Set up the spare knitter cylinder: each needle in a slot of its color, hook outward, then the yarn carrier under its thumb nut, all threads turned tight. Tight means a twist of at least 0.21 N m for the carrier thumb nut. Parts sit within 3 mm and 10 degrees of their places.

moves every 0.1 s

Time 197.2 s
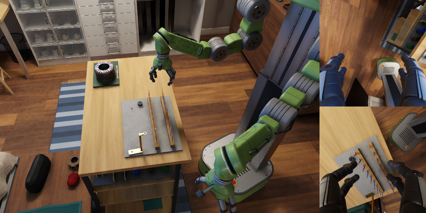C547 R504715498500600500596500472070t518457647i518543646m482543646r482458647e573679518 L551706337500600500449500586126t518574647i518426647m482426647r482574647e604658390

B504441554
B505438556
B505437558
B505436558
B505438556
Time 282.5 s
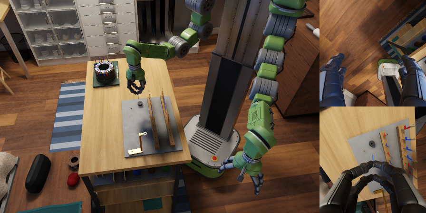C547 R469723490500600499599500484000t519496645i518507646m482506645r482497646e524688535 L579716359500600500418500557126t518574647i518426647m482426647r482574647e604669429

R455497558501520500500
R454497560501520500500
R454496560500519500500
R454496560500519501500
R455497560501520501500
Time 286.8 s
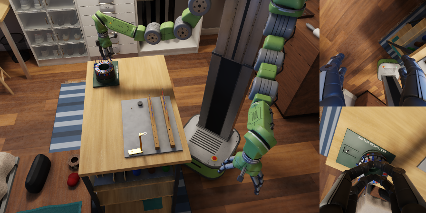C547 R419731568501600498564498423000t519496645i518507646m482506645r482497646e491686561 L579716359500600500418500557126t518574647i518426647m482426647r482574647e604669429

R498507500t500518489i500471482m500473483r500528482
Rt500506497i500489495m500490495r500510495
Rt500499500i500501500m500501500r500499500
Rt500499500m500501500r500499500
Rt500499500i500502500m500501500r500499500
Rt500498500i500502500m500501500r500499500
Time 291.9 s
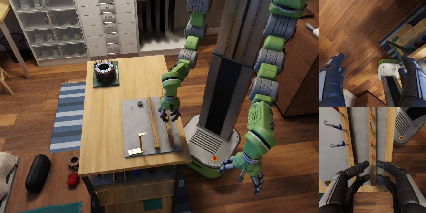C547 R515743455500600501599499516014t518485646i518515647m482515647r482485646e538701524 L579716359500600500418500557126t518574647i518426647m482426647r482574647e604669429

R499509500499500500500t500505500i500495500m500495500r500505500
R499504500m500495500
Rt500505500i500495500m500495500r500505500
Rt500505500i500495500m500495500r500505500
Rt500505500i500495500m500495500r500505500
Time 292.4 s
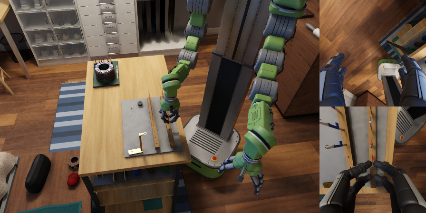C547 R515745455500600500599500516001t518492647i518509647m482508647r482491647e538703525 L579716359500600500418500557126t518574647i518426647m482426647r482574647e604669429

Rt500501500i500499500m500499500r500501500
R499500499t500509495i500485492m500485492r500514493
R498499500t500519489i500471482m500472482r500527483
R498494500t500525483i500463473m500464473r500535474
R498489500t500524484i500465475m500466475r500534475
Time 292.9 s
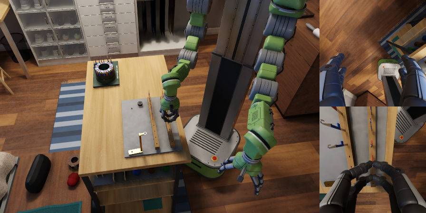C547 R515743455500600499599500516000t518495645i518506646m482504645r482495645e538702525 L579716359500600500418500557126t518574647i518426647m482426647r482574647e604669429

R499482499t500524485i500464475m500466476r500534476
R498477499
R491473499
R480470499
R460475497501497500500
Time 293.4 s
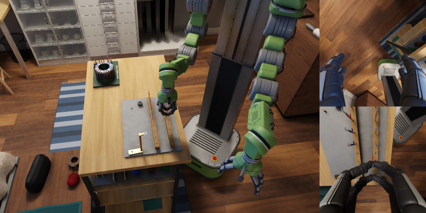C547 R509729455500600499599500516000t518495645i518506646m482504645r482495645e536694523 L579716359500600500418500557126t518574647i518426647m482426647r482574647e604669429

R442482498501493500500
R434487505500489500500
R434489516499485500500
R439490531499482500500
R445489543500481501500
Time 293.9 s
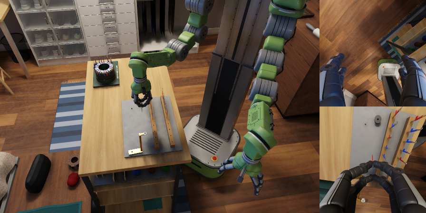C547 R478722465501600499592499540000t519495645i518506646m482504645r482495645e523684520 L579716358500600500418500557126t518574647i518426647m482426647r482574647e604669429

R451488551500481501500
R454489553500481500500
R455489554500480500500
R455489555501480501500
R456489555501480501500e490477520 Le503502499
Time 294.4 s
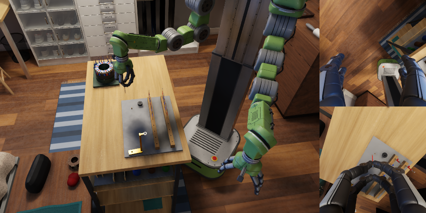C547 R455715494501600499572500569000t519495645i518506646m482504645r482495645e516676532 L579716359500600500418500557126t518574647i518426647m482426647r482574647e604669429

R455489555501480500500e487477519 Le503503499
R455489556500481500500
R454490556500481500500
R453489556501480500500
R453489556501480501500
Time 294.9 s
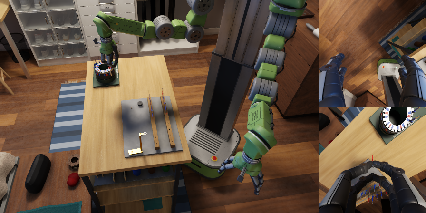C547 R433708525502600499543500590000t518495645i518506646m482504645r482495645e504665542 L579716359500600500418500557126t518574647i518426647m482426647r482574647e604670429

R454491556500480501500e471487519
R453493557500481501500e469488520
R453495556500483500500e467489521
R453498554501485501500e466490522 Le503497499
R459507547501489501500
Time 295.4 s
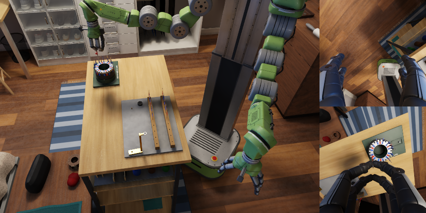C547 R411704555503600500514500599000t519495645i518506646m482504645r482495645e485657554 L579716359500600500418500557126t518574647i518426647m482426647r482574647e604670429

R466514536500494501500
R479528520500497501500e489516509 Le503501500
R489536507
R496534500
R497523498
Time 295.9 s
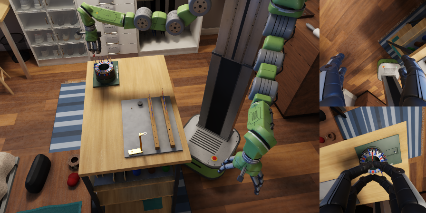C547 R405717563502600499509500600000t519495645i518506646m482504645r482495645e478662559 L579716359500600500418500557126t518574647i518426647m482426647r482574647e604669429

R497513498
hold
hold
hold
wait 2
R496503500
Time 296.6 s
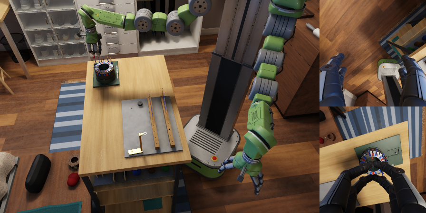C547 R405719563502600500510500600000t518495645i518506646m482504645r482495645e478664559 L579716359500600500418500557126t518574647i518426647m482426647r482574647e604669429

R496503500
hold
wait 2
R495503499502500500500
R493504499503500500500
R492504499503500500500
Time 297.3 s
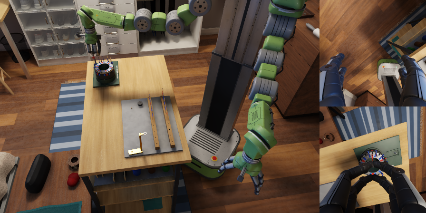C547 R404720563502600502510498600000t519495645i518506646m482504645r482495645e477664558 L579716359500600500418500557126t518574647i518426647m482426647r482574647e604669429

R493505499
R494507499
R496508500
R497508500
R497508500
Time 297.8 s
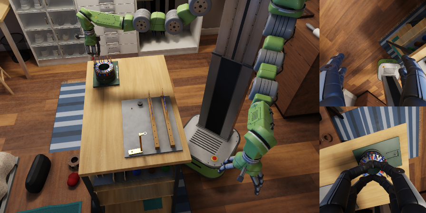C547 R402723563502600503510497599000t518495645i518506646m482504645r482495645e476664558 L579716359500600500418500557126t518574647i518426647m482426647r482574647e604669429

R497507499
R498505499
hold
hold
R498506500
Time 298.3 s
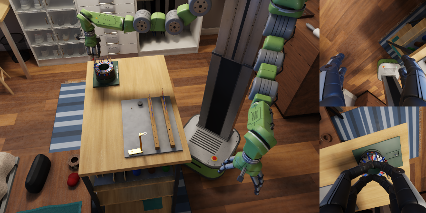C547 R403724563501600503510497599000t519495645i518506646m482504645r482495645e476665558 L579716359500600500418500557126t518574647i518426647m482426647r482574647e604669429

R498509500
R498513500
R497514500
R497512500
R497508500t500518490i500471482m500473483r500527483
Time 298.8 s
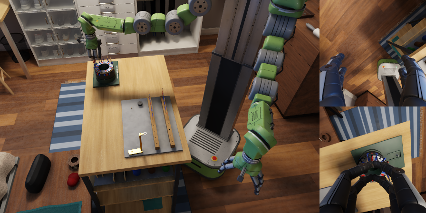C547 R403729563502600503510497599000t519495645i518506646m482504645r482495645e477667558 L579716359500600500418500557126t518574647i518426647m482426647r482574647e604669429

Rt500506497i500489495m500490495r500510495
R497503499t500499500i500501500m500501500r500499500
Rr500499500
Rt500499500i500502500m500501500r500499500
Rm500501500r500499500
Rt500499499
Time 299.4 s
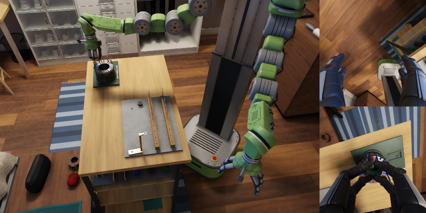C547 R403729563501600503510497599001t518492646i518509646m482507646r482492646e477668558 L579716359500600500418500557126t518574647i518426647m482426647r482574647e604669429

hold
R498502499t500499500i500501500m500501500r500499500
R501497496t500495501i500505500m500505500r500495500
R507493490t500495501m500506500r500494500
R521493476501503499500t500495501m500506501r500495501
R535497462500507499500
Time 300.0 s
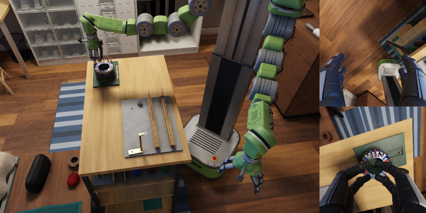C547 R407727558502600503511496599011t518487646i518514646m482513646r482487646e481670555 L579716359500600500418500557126t518574647i518426647m482426647r482574647e604669429

R544500452500514499500
R548503447500520499500i500501500r500499500
R549506446499524499500
R549508446499525499500 L498501500
R547508447499526499500
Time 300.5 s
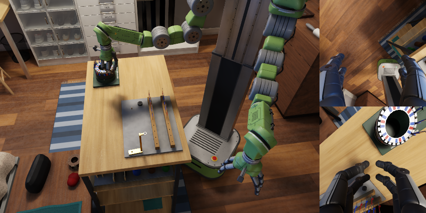C547 R432727531501600502544498590014t518485647i518515646m482514647r482485646e502683545 L579716358500600500418500557126t518574647i518426647m482426647r482574647e604669429

R547509446499526499500
R548509445500526500500e535512488
R548510446500526500500e533508489
R547510446499526500500e530507490
R547510447499526499500e527507490
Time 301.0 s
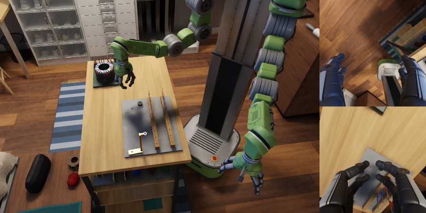C547 R457731502500600501580499560014t518485647i518515646m482514647r482485646e519690538 L579716359500600500418500557126t518574647i518426647m482426647r482574647e604669429

R546509447499526499500
R546509447499526500500
R547510448500523500500e518508485
R546509450500519499500e516503485
R542508455499513499500e513504484 Le503500499
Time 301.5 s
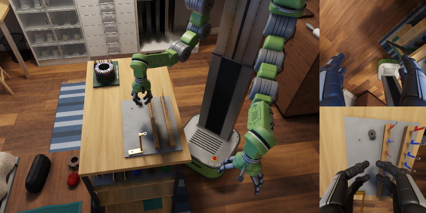C547 R481734474500600501598500522014t518485647i518515646m482514647r482485646e528694530 L579716359500600500418500557126t518574647i518426647m482426647r482574647e604669429

R536508462499507499500
R525506473
R514504483
R506502492
hold
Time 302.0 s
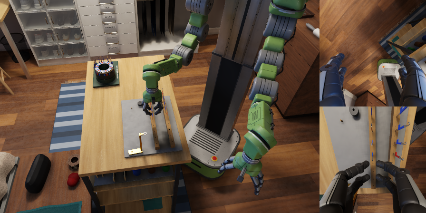C547 R493736461500600501599500516014t518485647i518515646m482514647r482485646e530695524 L579716359500600500418500557126t518574647i518426647m482426647r482574647e604669429

hold
hold
hold
hold
hold
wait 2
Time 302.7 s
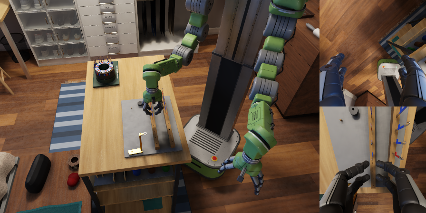C547 R493736461501600500599499516014t518485647i518515646m482514647r482485646e530695524 L579716359500600500418500557126t518574647i518426647m482426647r482574647e604669429

R499512500
R499523501500501501500
R499524501
R498517500t500503500i500498500m500497500r500502500
R498509500t500505500i500496500m500495500r500505500
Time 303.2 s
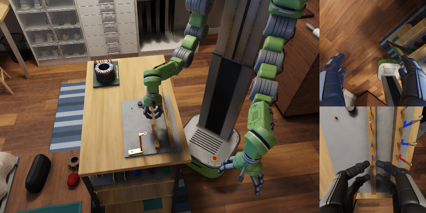C547 R493745462500600500599500515011t518487647i518514646m482513647r482486646e531700525 L579716359500600500418500557126t518574647i518426647m482426647r482574647e604669429

R499504500t500505500m500495500
Rt500505500i500496500m500495500r500505500
Rt500505500i500496500m500495500r500505500
Rt500505500i500496500m500495500r500505500
Ri500496500m500496500r500505500
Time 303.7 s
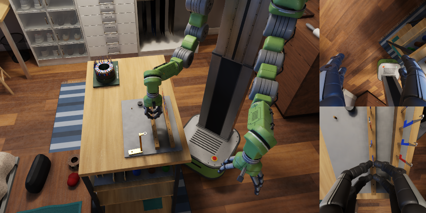C547 R493745462500600500599500515000t518494647i518510647m482507647r482493647e531700526 L579716359500600500418500557126t518574647i518426647m482426647r482574647e604669429

R498501500t500505497i500492496m500492496r500507496
R498499500t500515492i500478488m500478487r500521488
R498494500t500524485i500466477m500466476r500533477
R499489499t500525484i500465476m500465474r500535475
R499482499t500525484i500464476r500535475
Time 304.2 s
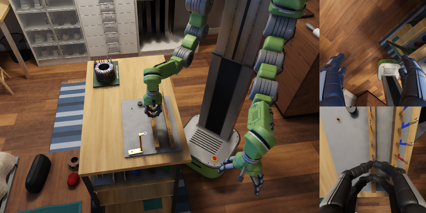C547 R493741462499600500599500515000t519496646i518507645m482504645r482495645e531699526 L579716359500600500418500557126t518574647i518426647m482426647r482574647e604669429

R498477500m500465475
R492473502500499499500
R483471506500495499500e495475499 Le503502499
R468472513500483500500
R456476520500470500500
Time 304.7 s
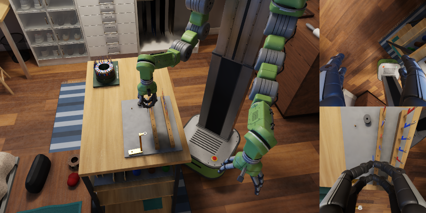C547 R485726466500600499595500531000t519496646i518507645m482504645r482495645e528688525 L579716359500600500418500557126t518574647i518426647m482426647r482574647e604669429

R452482524500459500500
R451484524500453500500
R451487525500450500500
R450488526500450500500
R449488527500451500500
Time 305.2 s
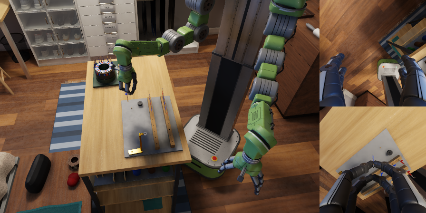C547 R462718479501600499547500588000t519496646i518507645m482504645r482495645e517675527 L579716359500600500418500557126t518574647i518426647m482426647r482574647e604669429

R448487528500451501500
R447488528500450501500
R445488528500451500500e471478502
R442488527500453500500e464482501
R441487526500456501500e463483501
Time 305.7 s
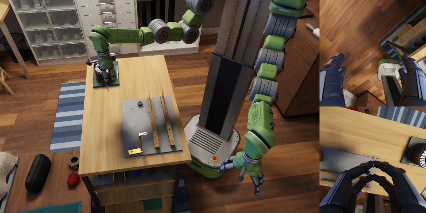C547 R432710497502600500454501589000t519496646i518507645m482504645r482495645e499663529 L579716359500600500418500557126t518574647i518426647m482426647r482574647e604669429

R446489523500470501500e467482501
R453490518500484501500e470487501 Le503500499
R466493512e479493500 Le503499499
R478496506500498501500
R489500502
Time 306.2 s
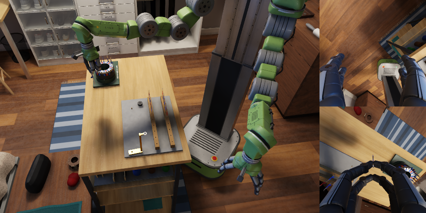C547 R415705505502600501436501577000t519496646i518507645m482504645r482495645e483655530 L579716359500600500418500557126t518574647i518426647m482426647r482574647e604669429

hold
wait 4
R497502499
hold
hold
hold
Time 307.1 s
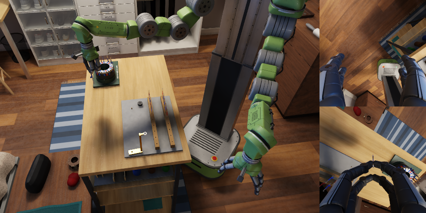C547 R414706505501600501436500577000t519496646i518507645m482504645r482495645e483656531 L579716359500600500418500557126t518574647i518426647m482426647r482574647e604669429

B498498500
B491491500
R497502500 B481480500
B471470500
B463463500
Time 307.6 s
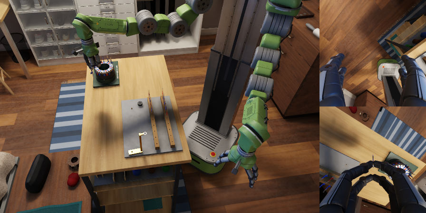C547 R412706517501600502437499577000t519496646i518507645m482504645r482495645e482656542 L576717370500600501418500558126t518574647i518426647m482426647r482574647e602670439

B460456503
B459453504
B458456500
B461461498
B467468498
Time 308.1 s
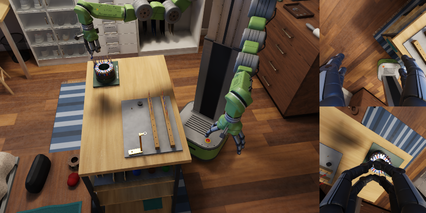C547 R406705549501600500436500577000t519496646i518507645m482504645r482495645e475656571 L571715403500600500418500557126t518574647i518426647m482426647r482574647e596669470

B474476498
B484486498
hold
hold
R497503495
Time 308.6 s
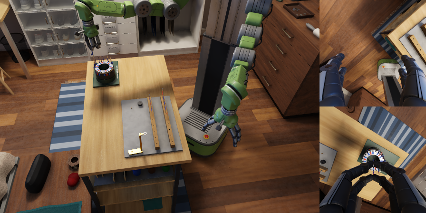C547 R405706556501600501436500577000t519496646i518507645m482504645r482495645e473655581 L569716409500600500418500557126t518574647i518426647m482426647r482574647e594669479

hold
hold
hold
hold
hold
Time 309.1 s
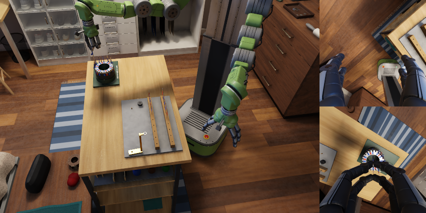C547 R405706557501600500436500577000t519496646i518507645m482504645r482495645e474656582 L569715410500600500418500557126t518574647i518426647m482426647r482574647e594669480

hold
hold
hold
hold
L498500501
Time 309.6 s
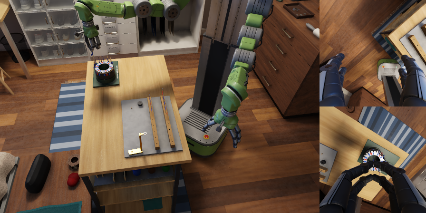C547 R405706556501600501436500577000t519496646i518507645m482504645r482495645e474656581 L569716409500600500418500557126t518574647i518426647m482426647r482574647e594669480

hold
hold
R497504499
R497509499
R498517500
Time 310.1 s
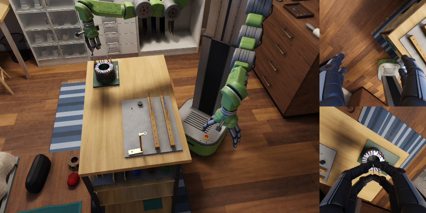C547 R405707556501600501436500577000t519496646i518507645m482504645r482495645e474656582 L569716409500600500418500557126t518574647i518426647m482426647r482574647e594669480

R499527502
R499533503
R498529502
R497519501
R497510499
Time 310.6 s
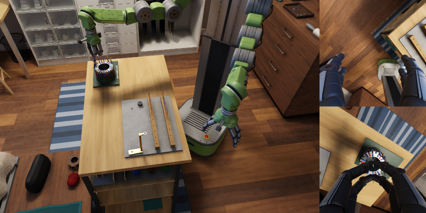C547 R406719558501600501436500577000t519496646i518507645m482504645r482495645e475664583 L569716410500600500418500557126t518574647i518426647m482426647r482574647e594669480

R498505499
hold
hold
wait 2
R496503500
hold
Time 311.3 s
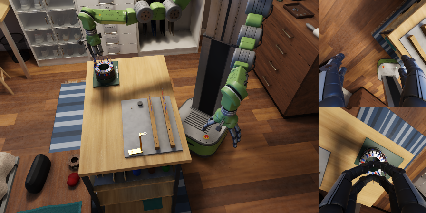C547 R406720558501600501436500577000t519496646i518507645m482504645r482495645e475664583 L569716410500600500418500557126t518574647i518426647m482426647r482574647e594669480

hold
hold
R496502498
R495503496
R494504494501501501500
R494505494
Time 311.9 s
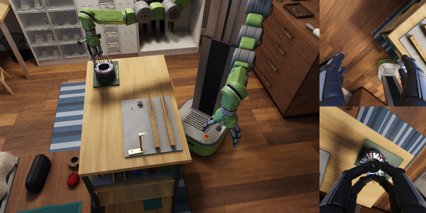C547 R405720556500600502437499577000t519496646i518507645m482504645r482495645e475664582 L569716410500600500418500557126t518574647i518426647m482426647r482574647e594669480

R495506496
R495507498
R496508498
R497508499
R497508499
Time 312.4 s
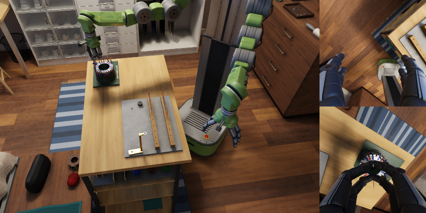C547 R405723556500600502437499578000t519496646i518507645m482504645r482495645e474665581 L569716410500600500418500557126t518574647i518426647m482426647r482574647e594669480

R498508500
R498506500
hold
hold
R497506499
R498510500
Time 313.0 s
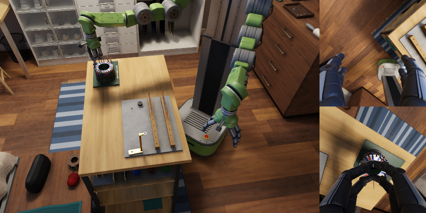C547 R405724556500600502437499578000t519496646i518507645m482504645r482495645e474666581 L569716410500600500418500557126t518574647i518426647m482426647r482574647e594669480

R498516500
R497520499
R496521499
R496517499
R497512499
